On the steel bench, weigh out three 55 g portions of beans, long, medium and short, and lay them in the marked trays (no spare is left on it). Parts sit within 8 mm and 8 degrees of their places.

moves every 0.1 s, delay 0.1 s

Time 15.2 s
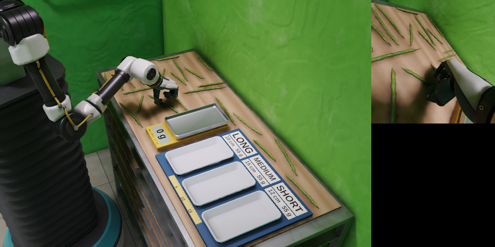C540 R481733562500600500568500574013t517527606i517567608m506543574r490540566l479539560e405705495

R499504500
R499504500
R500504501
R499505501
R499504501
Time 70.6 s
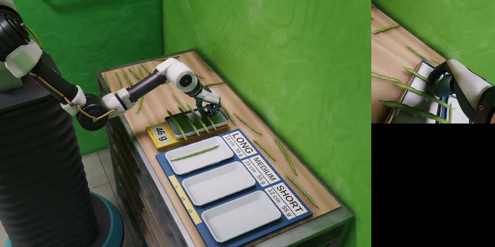C540 R520723531500600500593500537009t515535625i524558626m506559626r490540566l479539559e425695498

R499499500t500504499i499496499m500498499
Rt501505498r500500498l500500499
Ri499497499l500500498
R498492497500502500500r500501498
R497481492500507500500r500501498l500501498
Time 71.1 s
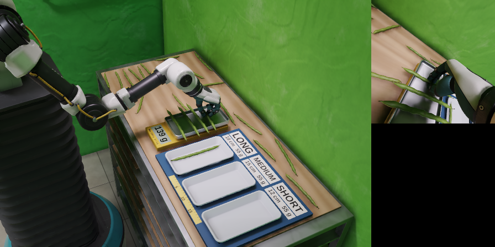C540 R520723531500600500593500536007t515535625i524556626m507557626r490540564l479539558e425695497

R496477484500516500500
R494483474500526500500
R493491467500532500500
R493495465500533500500
R493497465499533500500
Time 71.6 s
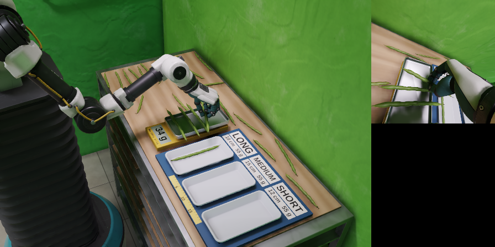C540 R519716520500600500600500502007t515535625i524556626m507557626r490541563l479540557e423696495

R493498465499533500500
R493498465499534500500
R493498465500534500500
R493499466500533500500
R493502466499532501500
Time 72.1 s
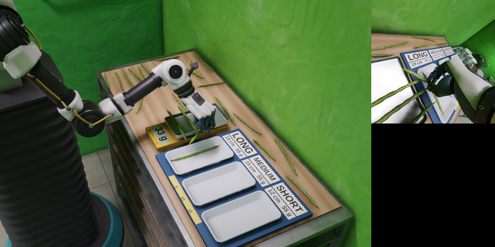C540 R516715501501600501582500443007t515535625i524556626m507557626r490541563l479540557e423696491

R494505469499530500500
R494511473500526500500
R495516481500518500500
R497520492500509500500
R498517499
